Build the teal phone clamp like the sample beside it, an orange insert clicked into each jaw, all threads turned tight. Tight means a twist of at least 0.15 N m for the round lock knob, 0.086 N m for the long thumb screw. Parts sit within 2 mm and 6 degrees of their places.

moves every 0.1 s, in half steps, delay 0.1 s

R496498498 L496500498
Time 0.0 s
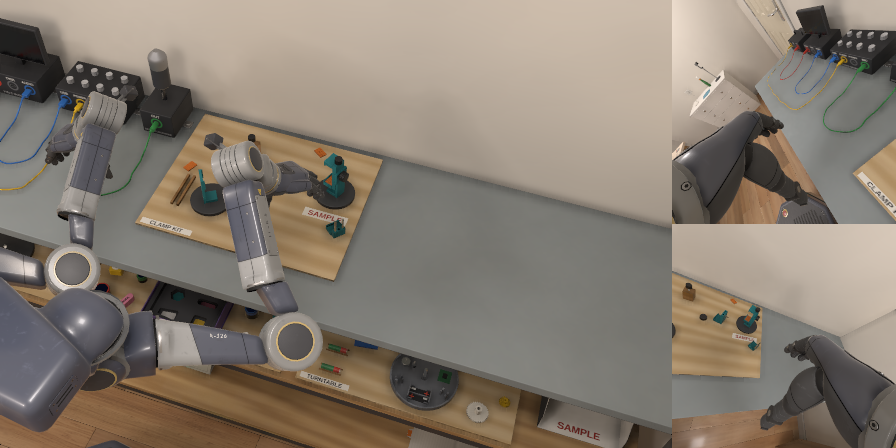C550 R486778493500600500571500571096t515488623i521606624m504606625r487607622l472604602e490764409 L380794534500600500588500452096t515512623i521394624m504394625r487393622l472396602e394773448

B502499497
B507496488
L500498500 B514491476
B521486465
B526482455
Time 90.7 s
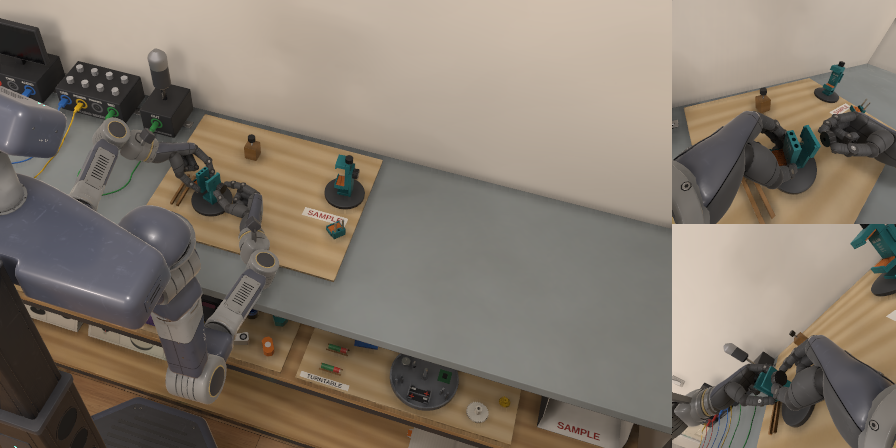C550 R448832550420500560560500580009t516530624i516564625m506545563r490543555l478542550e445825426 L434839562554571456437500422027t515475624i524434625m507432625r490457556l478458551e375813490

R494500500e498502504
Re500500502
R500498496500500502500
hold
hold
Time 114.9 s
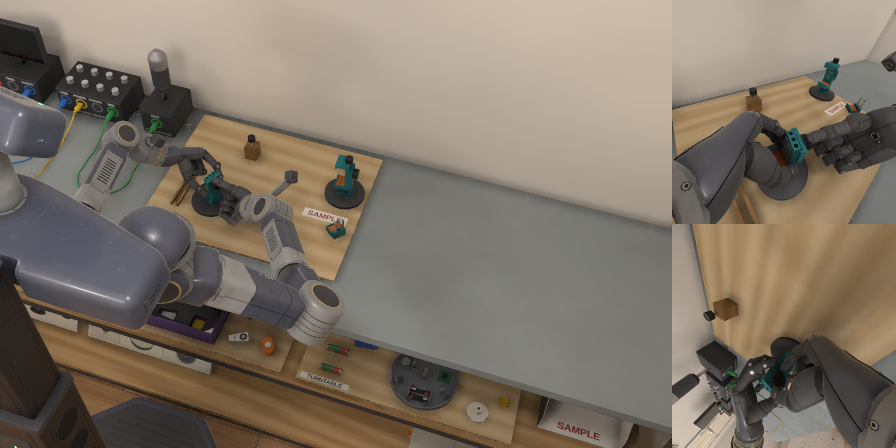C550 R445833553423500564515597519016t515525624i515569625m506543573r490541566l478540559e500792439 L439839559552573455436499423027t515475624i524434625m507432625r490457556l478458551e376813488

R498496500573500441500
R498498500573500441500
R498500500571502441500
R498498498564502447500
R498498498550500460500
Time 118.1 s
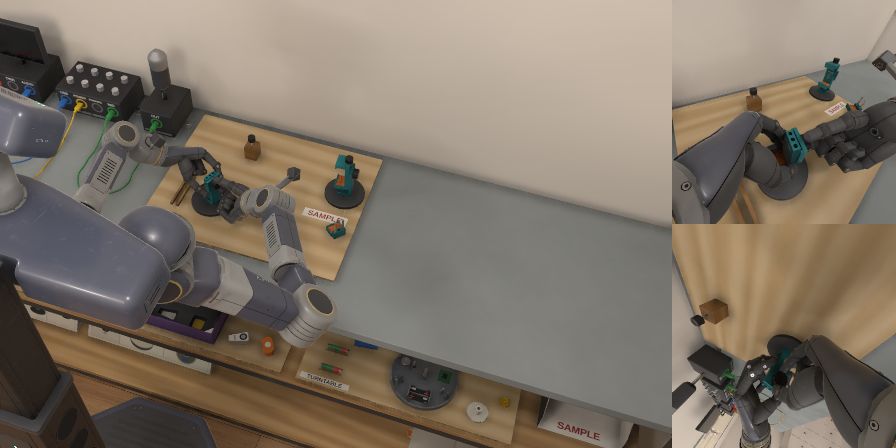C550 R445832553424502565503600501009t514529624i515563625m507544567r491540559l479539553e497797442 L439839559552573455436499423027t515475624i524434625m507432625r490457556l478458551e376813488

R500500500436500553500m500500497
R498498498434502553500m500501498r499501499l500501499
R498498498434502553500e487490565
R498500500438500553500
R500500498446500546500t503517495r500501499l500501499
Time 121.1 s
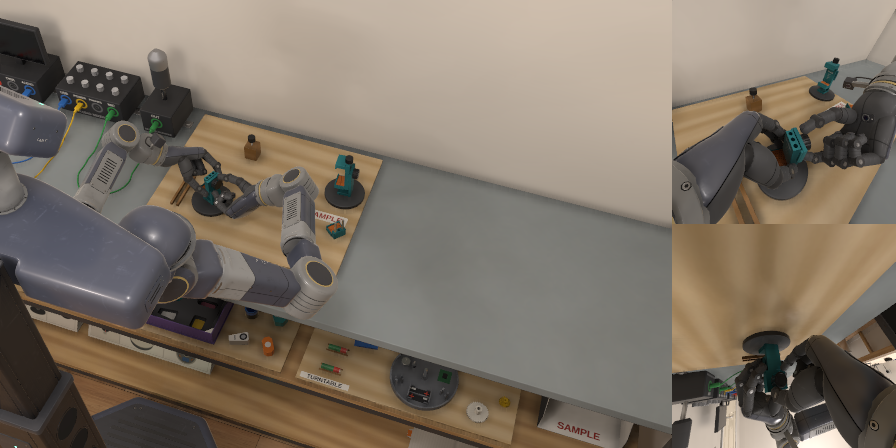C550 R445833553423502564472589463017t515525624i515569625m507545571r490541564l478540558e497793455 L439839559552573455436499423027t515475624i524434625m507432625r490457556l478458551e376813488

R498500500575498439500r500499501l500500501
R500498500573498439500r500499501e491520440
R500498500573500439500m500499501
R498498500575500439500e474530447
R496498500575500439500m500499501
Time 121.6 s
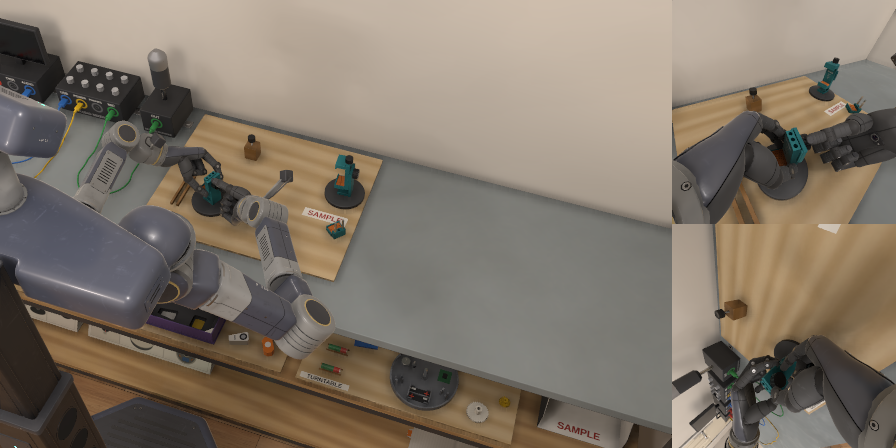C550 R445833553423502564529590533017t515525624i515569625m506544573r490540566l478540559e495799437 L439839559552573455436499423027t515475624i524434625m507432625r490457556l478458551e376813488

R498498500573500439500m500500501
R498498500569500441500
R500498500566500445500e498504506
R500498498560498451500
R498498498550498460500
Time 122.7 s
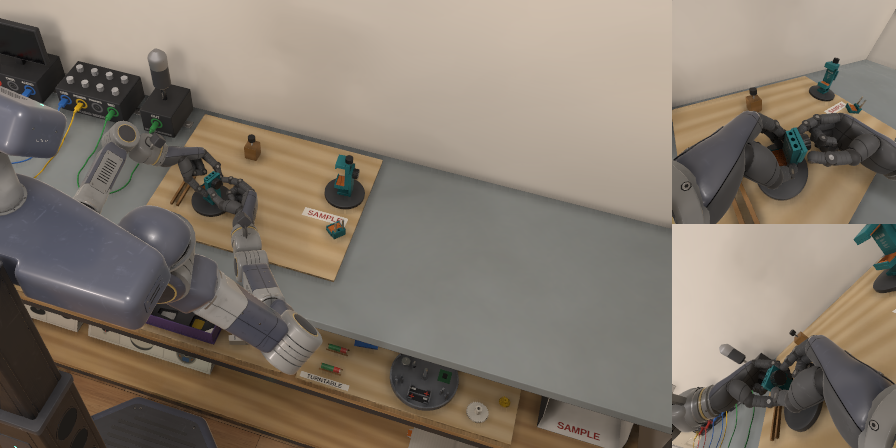C550 R445833553423502564564500577017t515525624i515569625m506544574r490540566l478540559e489805433 L439839559552573455436499423027t515475624i524434625m507432625r490457556l478458551e376813488

hold
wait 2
Rt500505500i500496500
R498500500
Rt500505500i500496500
R500498500498500504500t500499500i500496500
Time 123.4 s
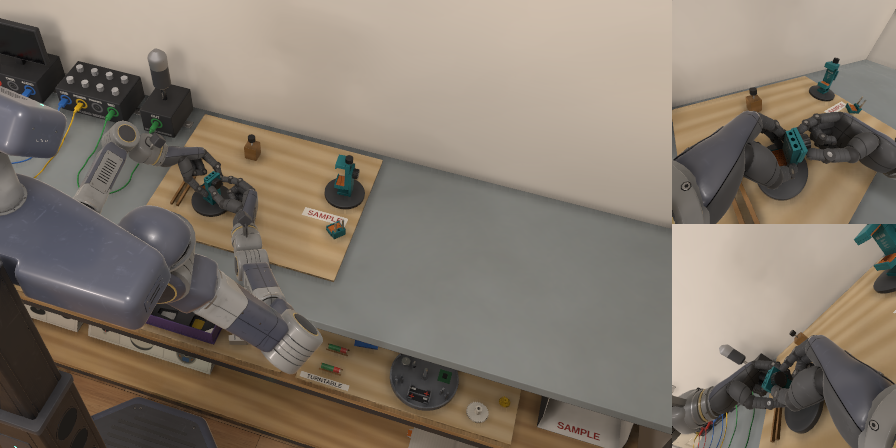C550 R445832553423502564564500577014t515527625i515567625m506544574r490540566l478540559e489805433 L439839559552573455436499423027t515475624i524434625m507432625r490457556l478458551e376813488

R500498500481500517500i500496500
R498500500461500532500t500500499i500495500
R498498498446502544500t500503500i499499500
R498498498434502553500t501510498i500494498m500500499r500500499l501500500
R498498498432500555500t503516496i502488496m500500497r500500497l501500498e508492506
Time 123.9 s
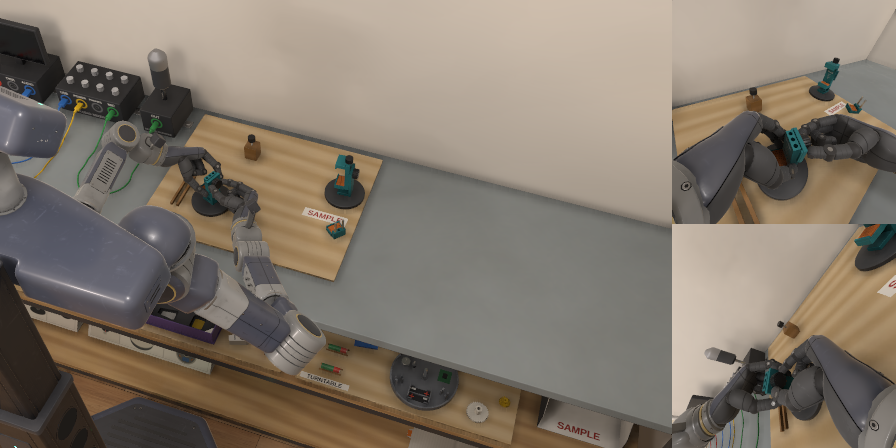C550 R446832554423501564561535571013t514525625i515563626m506544574r490540566l478540559e491803431 L439839559552573455436499423027t515475624i524434625m507432625r490457556l478458551e376813488

R498500498434500553500t504520494i503483494e523478527
R498500498436502551500t504518495m500500497r500500497l501500497
R498500500438502551500t504518495i503483494m500500497r500500497e530466545
R498500500440500551500m500500497r500500497l500500498
R500500500438500549500i502483494m500500497r500500497l500500498
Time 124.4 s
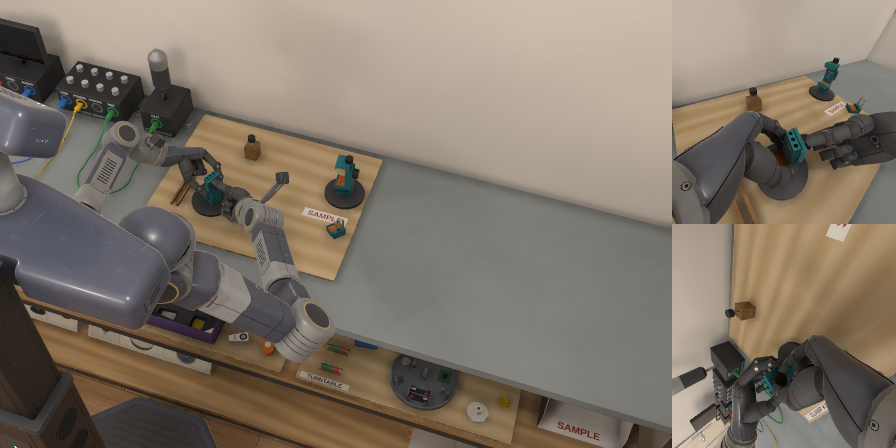C550 R445832553424501565526592529010t514529624i516562625m506544570r490540562l479540556e496798437 L439839559552573455436499423027t515475624i524434625m507432625r490457556l478458551e376813488

R498500500438500551500
R498498500438500553500m500500497r500501497l500501498e505482558
R498498500436500553500
R498498500436500553500m500500497l500501498
R498498500436502553500m500500497r499501499
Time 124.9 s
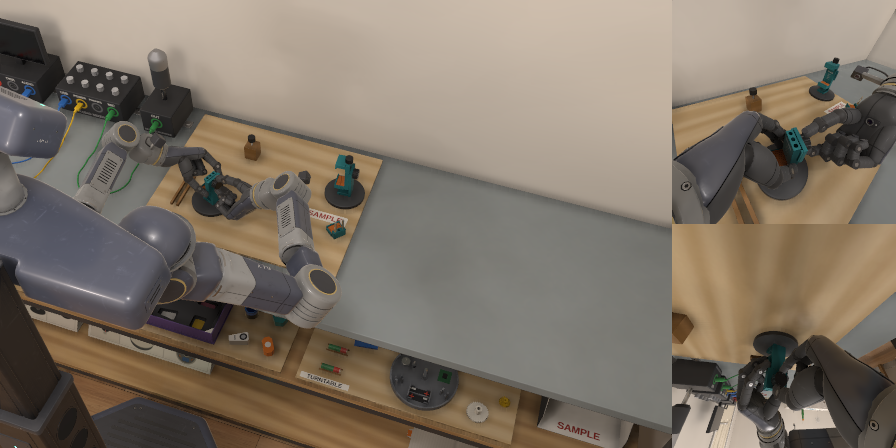C550 R445832553423502564477593470009t514529624i515563625m506544566r490541558l479541553e498793452 L439839559552573455436499423027t515475624i524434625m507432625r490457556l478458551e376813488

R498498500438502551500e479494563
R498498500446502546500
R498498500458500536500m500501499r500501499l500501499
R498500500475500521500
hold
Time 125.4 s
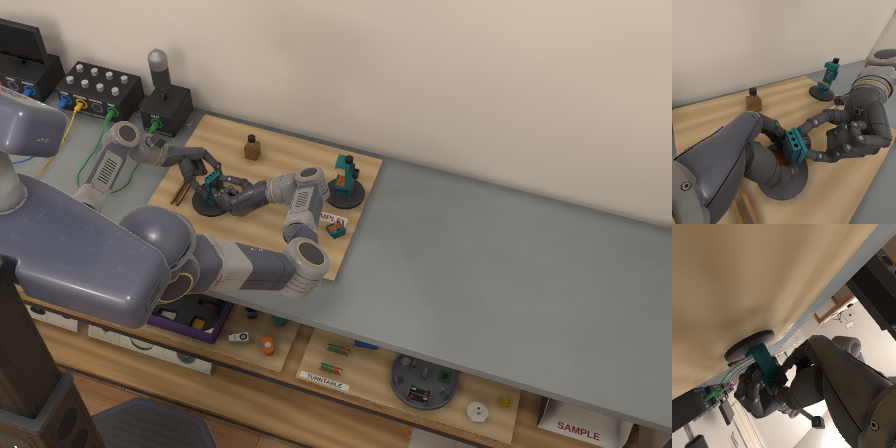C550 R445832553423501564444546431009t515530624i515563625m506544563r490542557l478541551e492792467 L439839559552573455436499423027t516475624i524434625m507432625r490457556l478458551e376813488

hold
Rt501512497i502486496r500501500
Rt500504499i500495499
Rt500499500i500501500r500499500
Rt500498500i500502500r500499500
Rt500497500i500502500
Rt500496500i500502500
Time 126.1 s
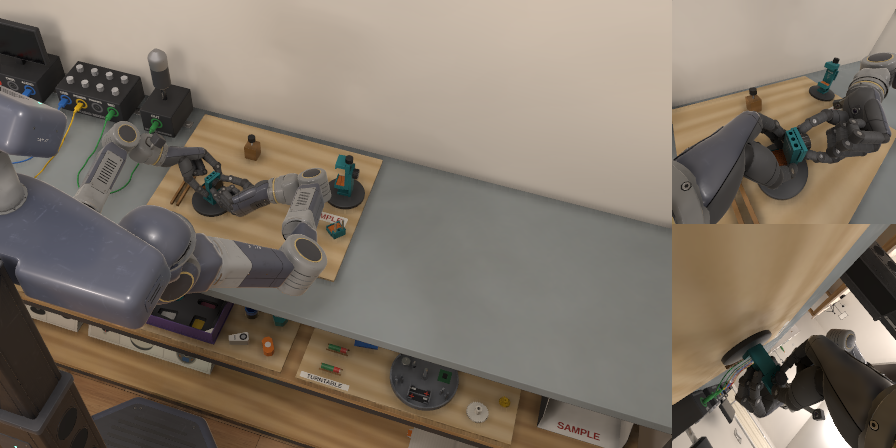C550 R445832553423501564442542430012t515528624i515566626m506545562r490542556l478542551e492792468 L439839559552573455436499423027t516475624i524434625m507432625r490457556l478458551e376813488

Rt500497500
hold
Ri500501500m500499505r500498502l500499501
Rm500499506r500499506l501498505
R498498498504500496500r500499505l500498504
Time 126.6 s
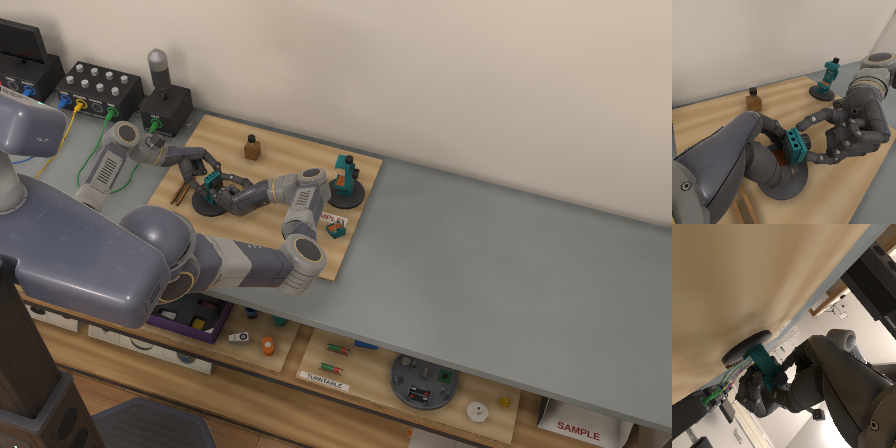C550 R445832553423501564442542430017t515525624i515568626m506545564r490541557l478542551e492792468 L439839559552573455436499423027t516475624i524434625m507432625r490457556l478458551e376813488

R498498498521500483500l501498504 Lt500479494i500509498m498510497
R498498498541500466500m500500502r500500502l501498503
R498500498558500451500m500500502r500500502e528494449
R498500498570498443500m500500502r500500502l500500502
R498498498571498439500m500500502r500500502
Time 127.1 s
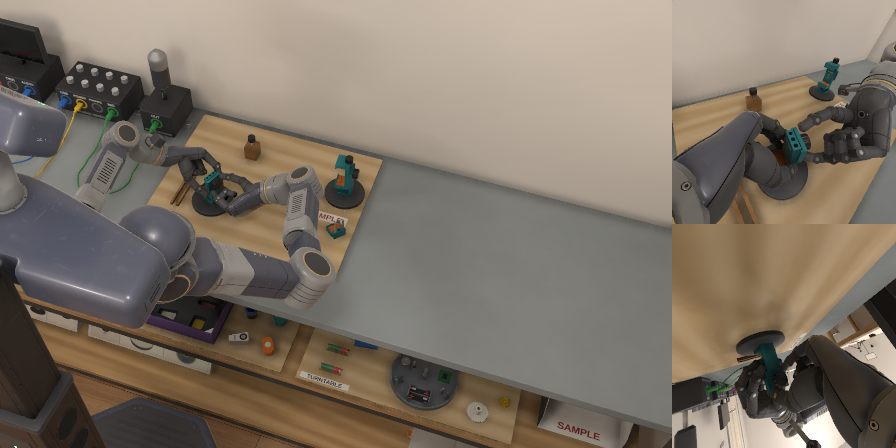C550 R445833553423501564461578452017t515525624i515569626m506544569r490540563l479538557e496792459 L439839559552573455436499423028t515475624i525433625m505431625r490457556l478458551e376813488

R498498500573500439500m500500502r500500502e511508437
R498498500573500439500m500500502r500500502l500501501
R498498500573498439500m500500502
R498498500573498439500m500500502e488522446
R498498500573500439500m500500502
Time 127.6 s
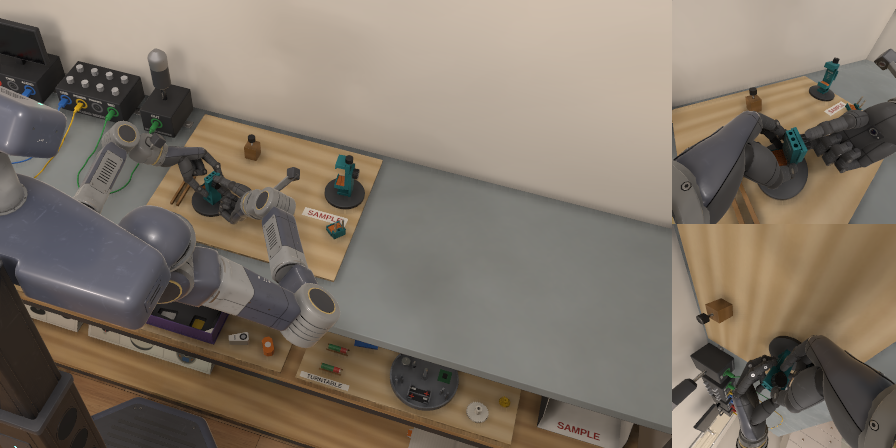C550 R445833553423501564511599511017t515525624i515569626m507543572r490540566l478539559e497796442 L439839559552573455436499423028t515475624i525433625m505431625r490457556l478458551e376813488

R498496500573500439500
R498498500573500439500
R498498500573500441500
R500498500572500443500
R500498498562500449500
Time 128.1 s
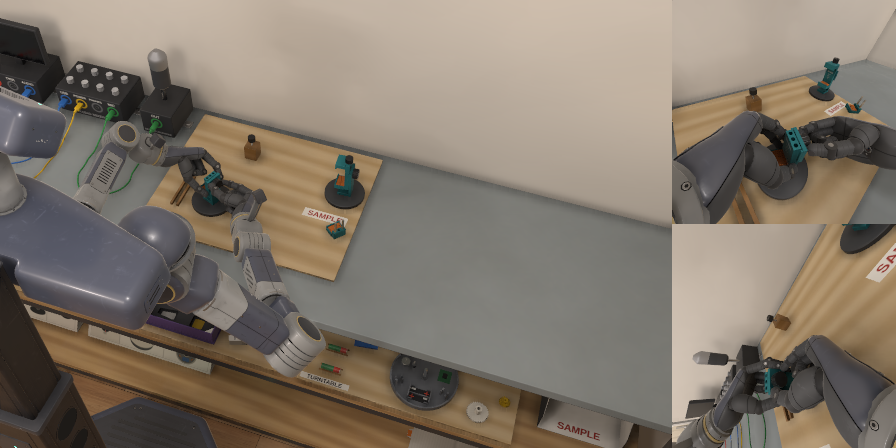C550 R445832554423502564560539570017t515525624i515569626m507543574r490540566l478539559e491803431 L439839559552573455436499423028t515475624i525433625m505431625r490457556l478458551e376813488

R498498498550500460500
R496498498529500477500
hold
R500498500
hold
hold
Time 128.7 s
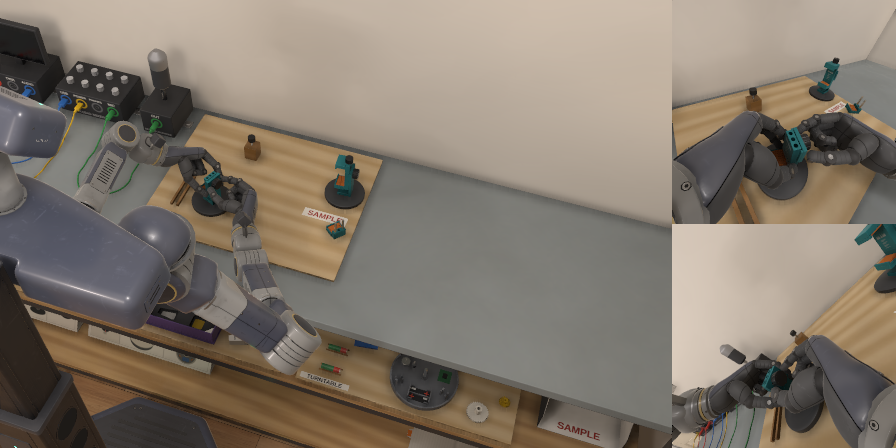C550 R445832553423502564564500577017t515525624i515569626m507543574r490540566l478539559e489805433 L439839559552573455436499423028t515475624i525433625m505431625r490457556l478458551e376813488

hold
Rt500505500i500493499 Lt499479494i498510497m500510497
R500498498500498502500
Rt500505500i501493500
R500500500498500502500t500502499i500497499
R498498500483502515500t500509497i501491497m500500499r500500498l501500499
R498498498463500530500t501516495i502486495m500500497r500500497l501500497
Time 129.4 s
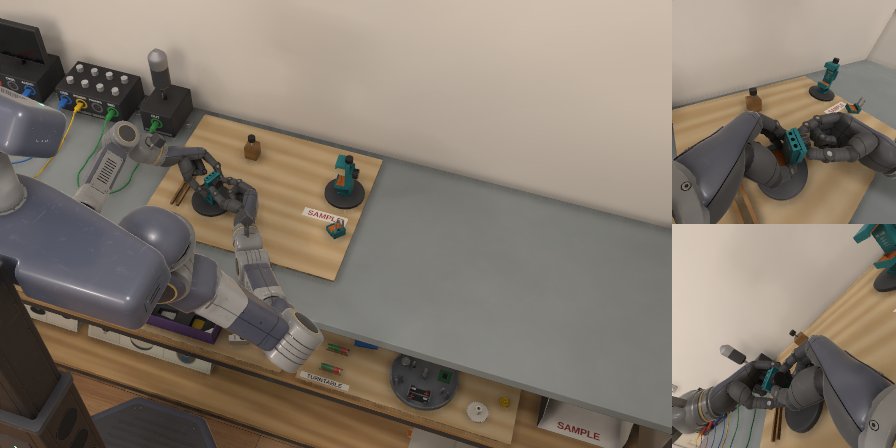C550 R445832553423501564564501577012t515527625i515564626m507543574r490540566l478539559e490804434 L439839559552573455436499423028t515475624i524434625m505431625r490457556l478458551e376813488

R500498498448500542500t502518495i503485495r500500497
R500500498440502549500m500500497r500500497l501500497
R500498498442500547500m500500497r500500497
R500498498446500544500t504517495m500500497r500500497l500500498
R500498500446500542500t505517495i501485495m500500497r500500497l500500498e529466531
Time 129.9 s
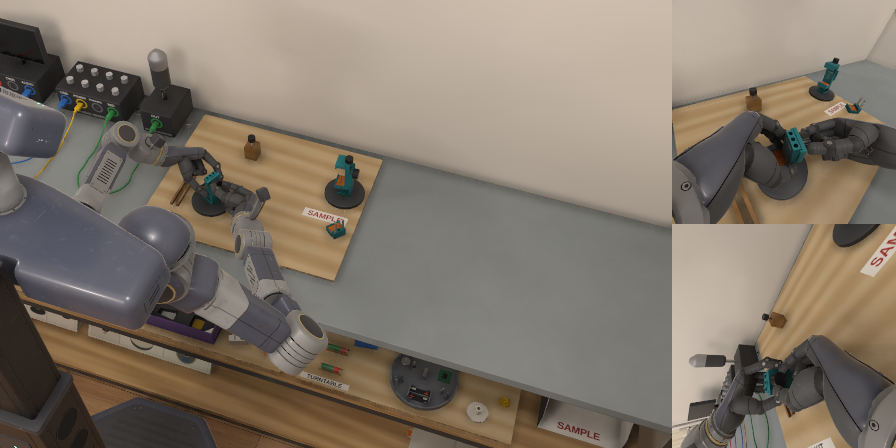C550 R445832553423501564552559562009t513529624i517562625m507544570r490540561l479539555e493801432 L439839559552573455436499423028t515475624i524433625m505431625r490457556l478458551e376813488

R500498500446500542500
R500500500448500542500m500500497r500501497l500501498e526466539
R500500500448502542500
R500498500446500542500m500500497
R500498500446500544500m500501498r499501499l500501499
